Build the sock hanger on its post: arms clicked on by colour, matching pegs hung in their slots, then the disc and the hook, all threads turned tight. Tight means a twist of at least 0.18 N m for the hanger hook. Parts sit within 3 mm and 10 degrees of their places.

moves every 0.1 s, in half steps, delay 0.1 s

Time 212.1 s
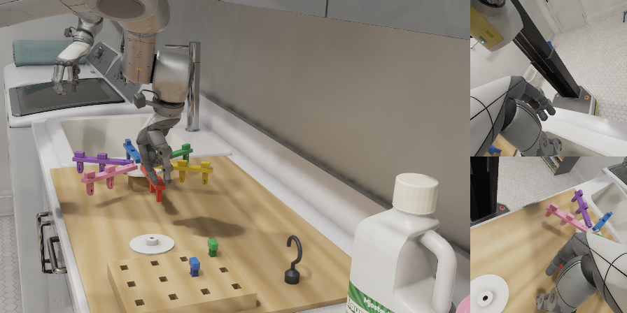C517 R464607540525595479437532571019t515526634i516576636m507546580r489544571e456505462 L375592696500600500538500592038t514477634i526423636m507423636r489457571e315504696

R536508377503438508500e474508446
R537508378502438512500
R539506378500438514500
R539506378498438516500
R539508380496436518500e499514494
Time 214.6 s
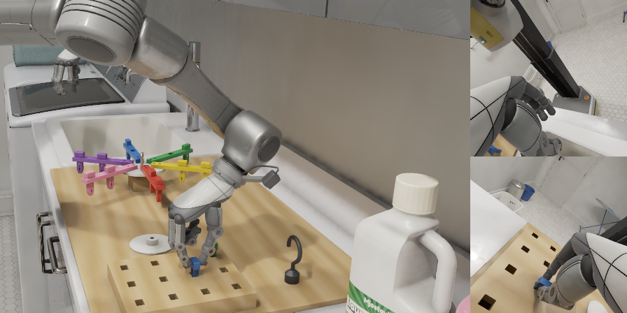C517 R485620478500600500407500464003t516536635i517563636m507547580r489544571e452518449 L375592696500600500538500592038t514477634i526423636m507423636r489457571e314504696

Rt500506498i501492497m500500499r500500499
Rt501511496i502488495m500500496r500500497
R498492500t501512496
R496480500t501513496m500500497r500500497
R496460501500506496500t501512496m500500497r500500497
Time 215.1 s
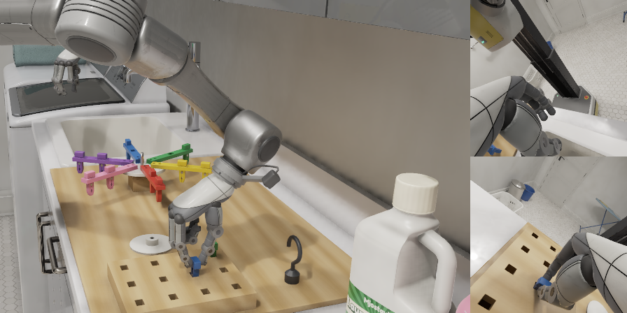C517 R485620478500600500407500464001t516537634i517561635m507547577r489544569e452518449 L375592696500600500538500592038t514477634i526423636m507423636r489457571e315504696

R494434503503514490500t501512497m500500497r500500497e481458477
R485426526504530486500t501512497m500500497r500500497
R474434565504548484500t501512496i502489496m500500497r500501497
R466454595502560484500t501512496m500500497r500501497
R464470610500566486500t501512496m500500497r500501497e501478510
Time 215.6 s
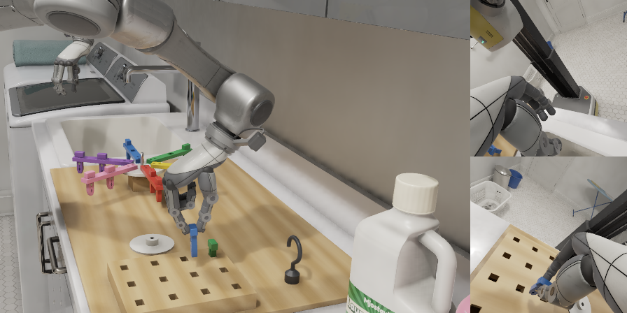C517 R482605485510600501402510485001t516537634i517561635m507547573r489544564e447508443 L375592696500600500538500592038t514477634i526423636m507423636r489457571e314504696

R461484616500566488500t501511496m500500497r500501498e509482521
R461488618499566490500t501511496m500501498e513484526
R461488618499566490500t501512497m500501498r500502499e516486532
R461488616499566492500t501512497e521484543
R461490616499566494500t501512497e524482551
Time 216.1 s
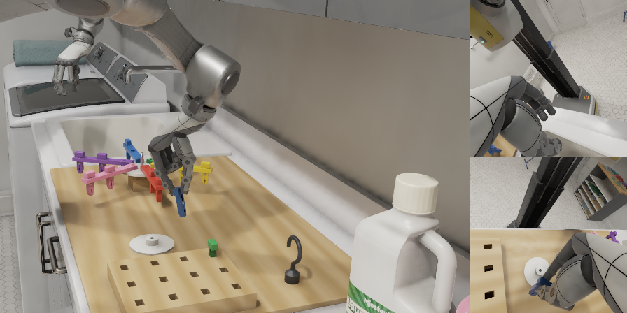C517 R474600515520597489412522542002t516537634i518561635m507548569r489546561e448502448 L375592696500600500538500592038t514477634i526423636m507423636r489457571e315504696

R463490616499566494500t501512496e526480564
R463490618499566496500t501512496e527480574
R463490616500566498500t501512496e525478578
R464490614502566498500t501511497e522476583
R464488614504566499500t501511497e519480587
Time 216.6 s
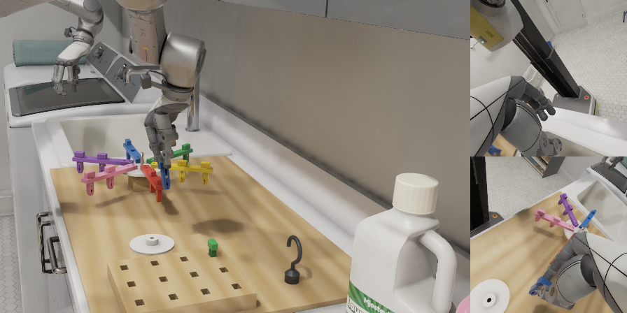C517 R464597545513596475453528584001t516537634i518561635m507548568r489547560e455496465 L375592696500600500538500592038t514477634i526423636m507423636r489457571e315504696

R464488614506566499500t501511496
R464488612508566501500t501512496
R466490613508564499500t501512496
R466490611510564497500t501511497
R464490612512566498500t501511497
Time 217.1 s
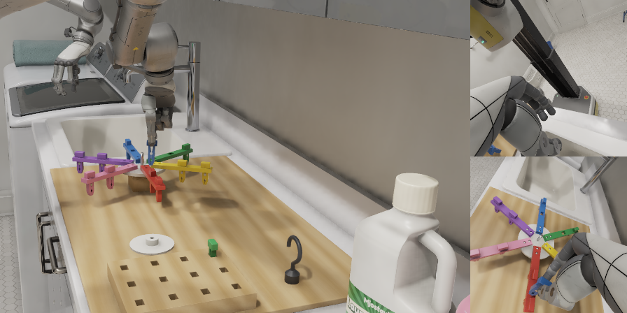C517 R455594575498597474509526596001t516537634i518561635m507548568r489547560e459495487 L375592696500600500538500592038t514477634i526423636m507423636r489457571e314504696

R464490612515568496500t501511497e513546592
R464490610513566492500t501512497e502536611
R462488612513566490500t501512497e493532622
R462492612513566490500t501512496e481532633
R460500612512566487500t501512496e466528645
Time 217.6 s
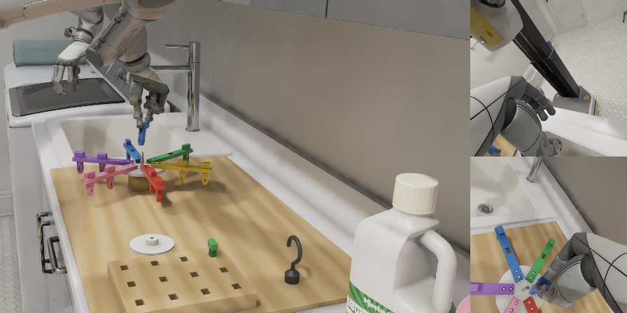C517 R446591606490599488564515576002t516537634i518561635m507548568r489547560e461504513 L375592696500600500538500592038t514477634i526423636m507423636r489457571e314504696

R464514596512560485500t501512496e456534640
R471532567510550483500t501511496
R483532536508534485500t501511496
R493518511t501511497
Rt501512497
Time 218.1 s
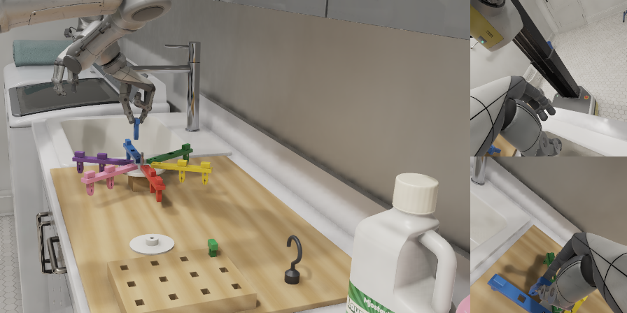C517 R439596628499600499593501538002t516537634i518561635m507548568r489547560e452512542 L375592697500600500538500592038t514477634i526423636m507423636r489457571e314504696

Rt501512497
Rt501512496
R494504497500502500500t501512496
R487512494500506502500t501512496
R485518492500506502500t501511497
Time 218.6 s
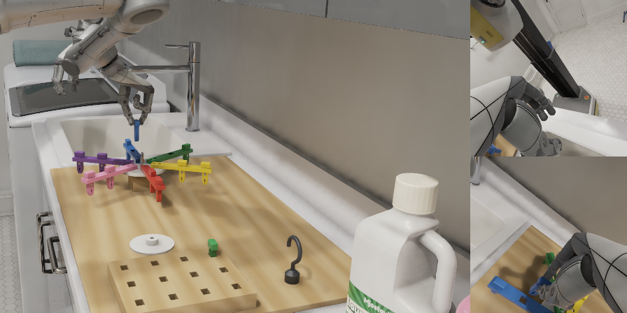C517 R438597628500600500593500536001t516537634i518561635m507548568r489547560e451513544 L375592696500600500538500592038t514477634i526423636m507423636r489457571e314504696

R491520493t500511497
R497516494t500511497
R499508496t501512496
R498506498t501512496
R498508498t501512496
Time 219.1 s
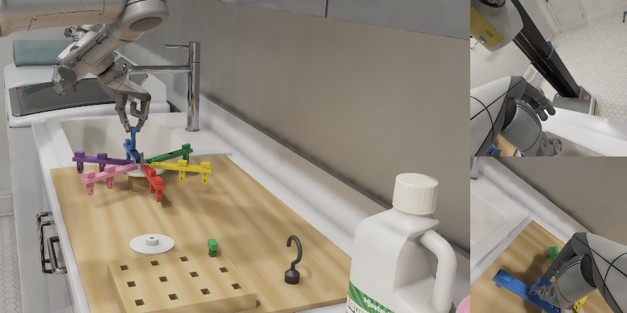C517 R436602627499600500594501534002t516537634i518561635m507548568r489547560e451517545 L375592696500600500538500592038t514477634i526423636m507423636r489457571e314504696

R498510498t500511497
R499510496t500511497
R499508496t500512497
Rt500512496
Rt500512496
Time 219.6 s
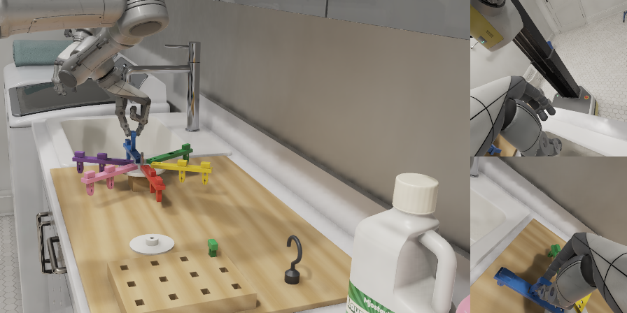C517 R436605627499600500594501534002t516537634i518561635m507548568r489547560e451519545 L375592696500600500538500592038t514477634i526423636m507423636r489457571e314504696

Rt500512496
Rt500512496
R498514498t500512496e495506509
R498542498t500511496
R498550498t500511497
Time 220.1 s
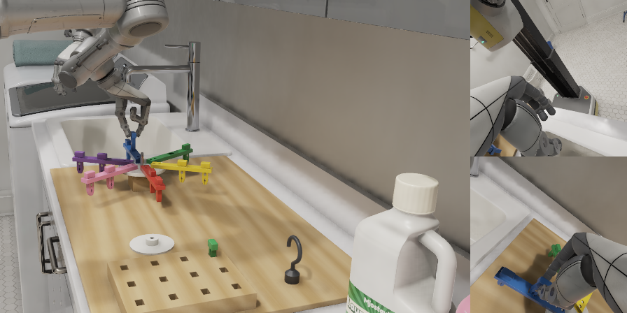C517 R436606627499600500594501534001t516537634i518561635m507548568r489547560e451519546 L375592696500600500538500592038t514477634i526423636m507423636r489457571e315504696

R500534498t500512497
R500512496500502500500t500512497
R499502496t500512496
R498498498500500500500t500512496
R498498498t500512496
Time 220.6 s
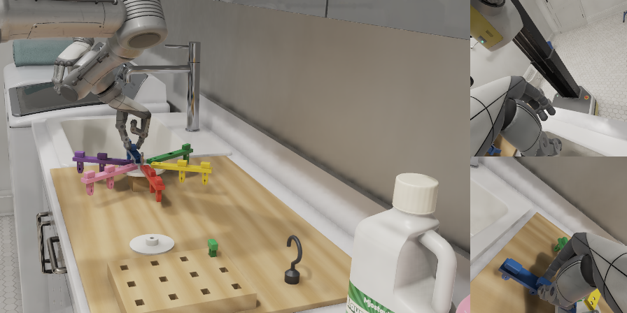C517 R436614627499600500594501533002t516537634i518561635m507548568r489547560e450525547 L375592696500600500538500592038t514477634i526423636m507423636r489457571e315504696

Rt500512496
Rt500506498i501494498
R499500496t500500501i500499500
Rt500499500i500501500
hold
Rt500500499i500501499
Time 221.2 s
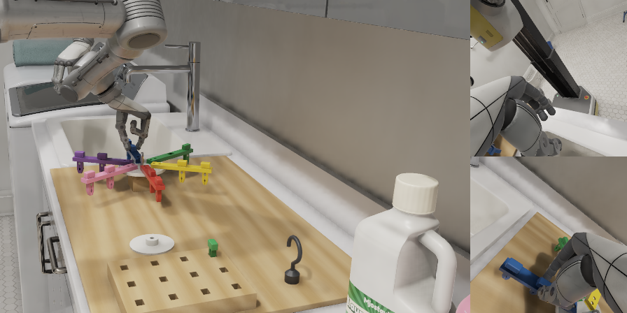C517 R436614627499600499594501533004t516535635i517562636m507548568r489547560e450525547 L375592696500600500538500592038t514477634i526423636m507423636r489457571e315504696

Rt500499500i500501500
R501482494t499495500i499505500m500500501r500500501
R503454488t499492500i499509500m500500502r500498505
R515446460t499492500i499510500m500499508r500499505e519456464
R533464417m500499505r500499506e535458428
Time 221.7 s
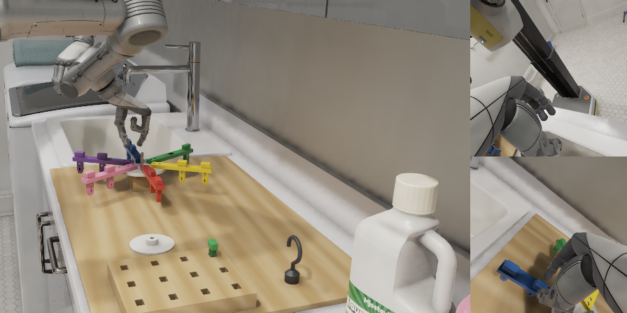C517 R437610627499600500594501533011t515531634i517568635m507548569r489546562e451522545 L375592696500600500538500592038t514477634i526423636m507423636r489457571e315504696

R546486389m500498505r500499505e542476404
R551498379500498500500m500499504r500498505e542486392
R550504377m500499504e534494389
R547506379r500499502e526496386
R547506381m500501502e519494383
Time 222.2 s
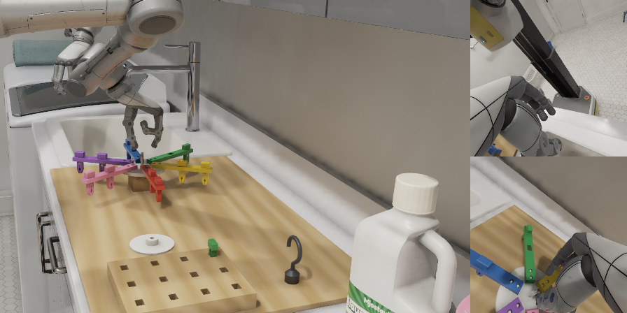C517 R448606600499600500594500534018t514526634i516575635m507546577r489544570e461515520 L375592696500600500538500592038t514477634i526423636m507423636r489457571e315504696

R549504383e511492380
R549506381e504496373
R549506379m500501501e494496372
R549506379e484496373
R549504379500498500500e474490374
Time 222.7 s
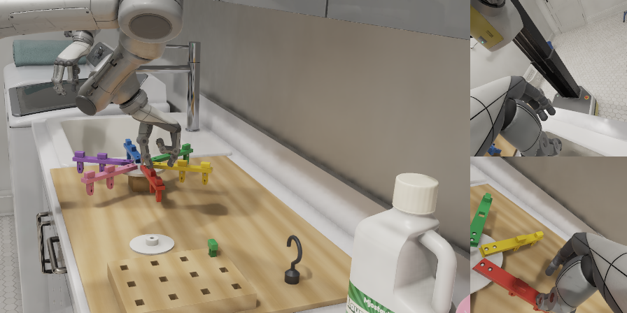C517 R461607569499600500594501534019t514526634i516575635m507547579r489543571e464514486 L375592696500600500538500592038t514477634i526423636m507423636r489457571e314504696

R549504381e465488377
R549504383e456492382
R549506381e449492389
R549504379e444490400
R549504381e441488406
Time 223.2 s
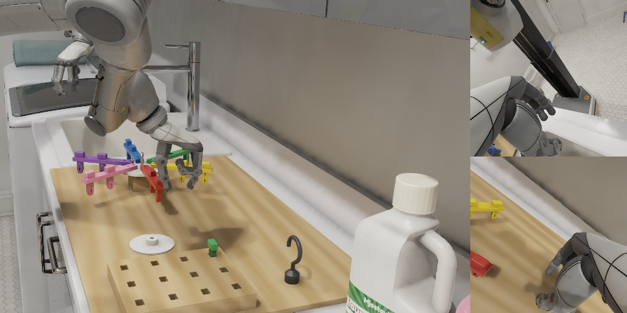C517 R475609538499600500594501535019t514526634i516575635m507547580r489543571e453511452 L375592696500600500538500592038t514477634i526423636m507423636r489457571e314504696

R547506381e440490418
R549506383500498498500e439496424
R549506385e442502434
R541512400
R529522427
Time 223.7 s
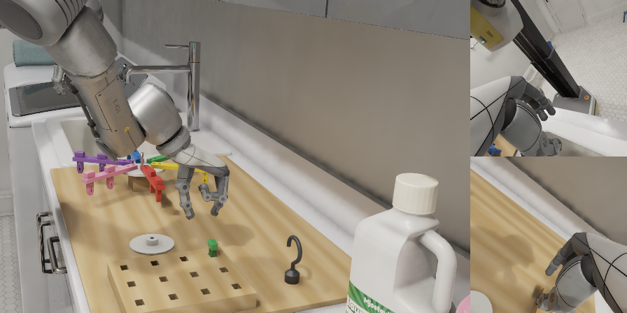C517 R488611507500600500593500536019t514526634i516575635m507547580r489543571e436509430 L375592696500600500538500592038t514477634i526423636m507423636r489457571e315504696

R515522458
R506512485
hold
hold
R496498500
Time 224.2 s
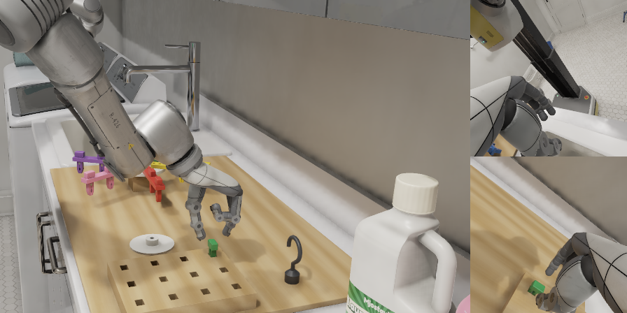C517 R493615496500600500593500536019t514526634i516575635m507547580r489543571e433511426 L376592696500600500538500592038t514477634i526423636m507423636r489457571e315504696

hold
hold
hold
R498498502
hold
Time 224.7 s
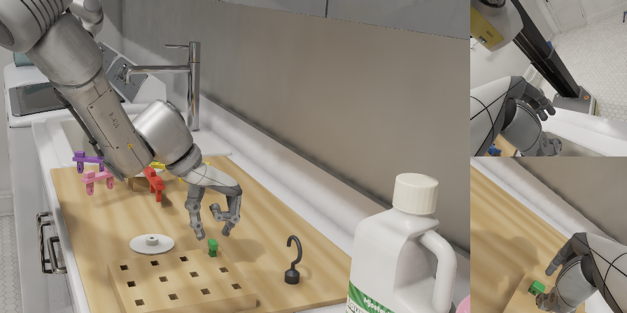C517 R493615496500600500593500536019t514526634i516575635m507547580r489543571e433511426 L375592696500600500538500592038t514477634i526423636m507423636r489457571e315504696

hold
hold
R498512498t501504500i500497500
R499524496t501505500i500495500
R498524498t501505500
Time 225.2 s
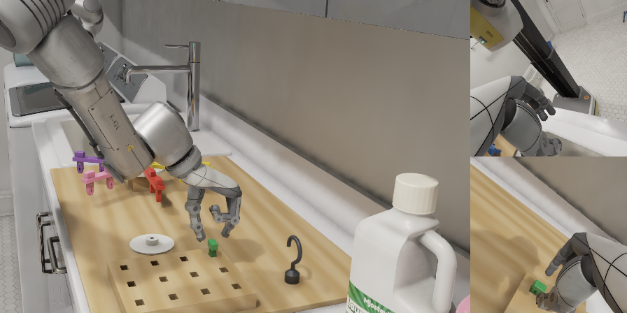C517 R493617496500600500593500536016t515528634i517574635m507547580r489543571e433511426 L375592696500600500538500592038t514477634i526423636m507423636r489457571e315504696

R498518498t501504500i500495500
R498510500t501504500i500495500
Rt500504500i500495500
Rt501504500i501495500
Rt501504500i501495500
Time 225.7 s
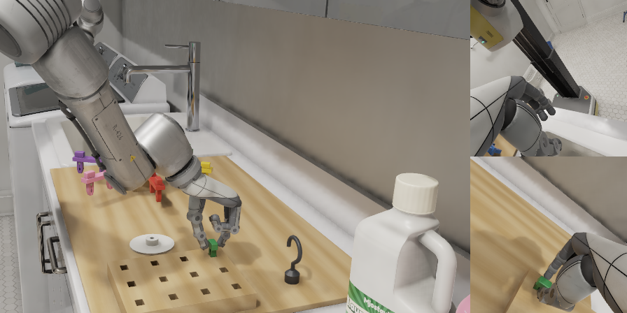C517 R493620496500600500593500536006t516535634i517566636m507547580r489543571e435514427 L375592696500600500538500592038t514477634i526423636m507423636r489457571e315504696

Rt501504500i501495500
R498500498t500500499i500499500
Rt500504498i500495498
R498498498t501509497i501491496m500500497r500500497
R498488500t501512497i502489496
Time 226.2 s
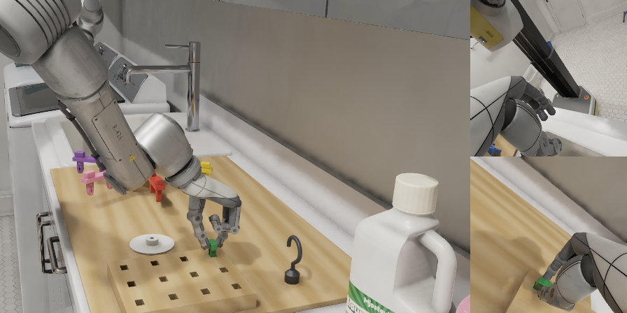C517 R493620496500600500593500536002t516536634i517562635m507547580r489543571e435514427 L375592696500600500538500592038t514477634i526423636m507423636r489457571e315504696

R498474502t501511497m500500496r500500497
R496452503500504500500t501511497m500500497r500500497
R494436515500508500500t500510497m500500497r500500497
R485440557500516500500t501510497m500500497r500500497e521474527
R476456596498524500500t501510497m500500497r500501497e557486562
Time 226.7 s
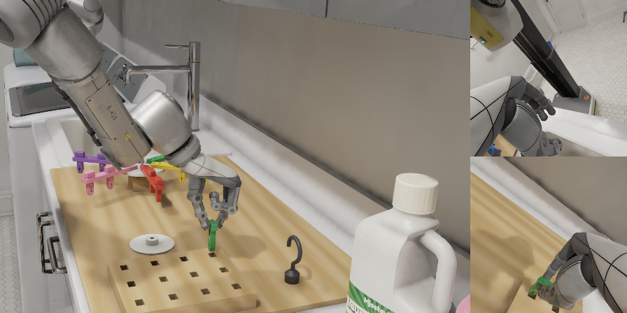C517 R492610499500600501595500532001t516537634i518562635m507548574r489543566e432509426 L375592696500600500538500592038t514477634i526423636m507423636r489457571e315504696

R471472619498528500500e578500586
R470482627500528500500t501510497m500500497r500501497e584508603
R468486627500528500500e584508621
R468484625500528500500t501510497m500500497r500501498e576506631
R467486621500528500500e565506639
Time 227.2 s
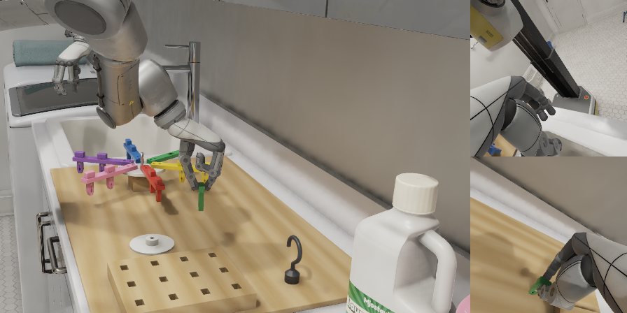C517 R485604531500600500600500507001t516537634i518562635m507548570r489545561e450509447 L376592696500600500538500592038t514477634i526423636m507423636r489457571e315504696

R469484621498530500500t501510497m500501498r500502499e556504648
R470484623498530500500e543502655
R468484625500528500500e529500657
R468486623500528500500
R469484621500528500500
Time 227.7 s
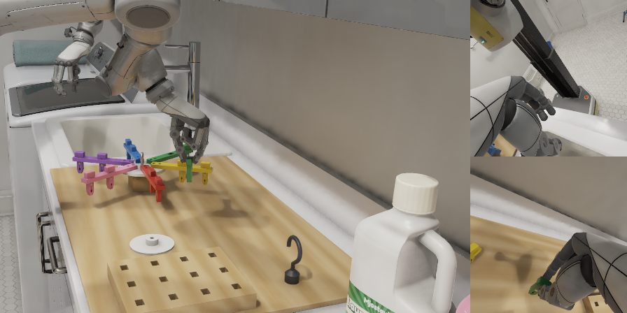C517 R477600564500600500598500480002t516537634i518562635m507549568r489547560e463509486 L375592696500600500538500592038t514477634i526423636m507423636r489457571e314504695

R469486619500528500500e492510644
R471484619500528500500e480508643
R471482621500528498500e471514637
R469484619500528498500e461522632
R469486619502528498500e449520633
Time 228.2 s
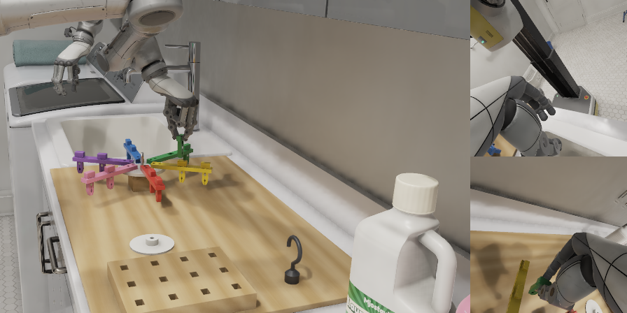C517 R469596597500600499589500455002t516537634i518562635m507549568r489547560e460512524 L375592696500600500538500592038t514477634i526423636m507423636r489457571e314504696

R472490611502526500500
R477502588502522500500
R485514557502516498500
R493512525502508498500
R500504504
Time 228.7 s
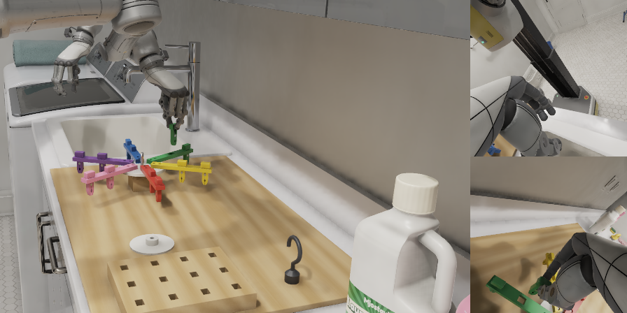C517 R463597621500600500578500438002t516537634i518562635m507549568r489547560e447518551 L375592697500600500538500592038t514477634i526423636m507423636r489457571e314504695

hold
hold
hold
hold
R492506503500502500500
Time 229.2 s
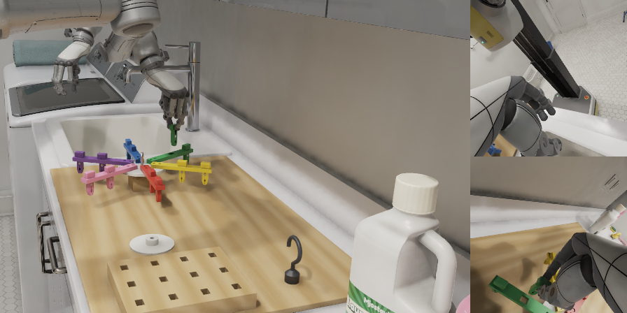C517 R463597622500600500578500438002t516537634i518562635m507549568r489547560e446519552 L375592696500600500538500592038t514477634i526423636m507423636r489457571e314504695

R485514506500506502500
R487518504
R494516499
R499512496
R500506496
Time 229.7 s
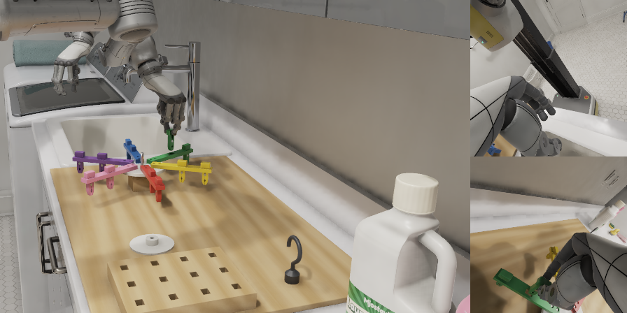C517 R461602623499600500576501436002t516537634i518562635m507549568r489547560e445522555 L375592696500600500538500592038t514477634i526423636m507423636r489457571e314504695

R499506496
R499508496
R498510498
R498510498
R499506496
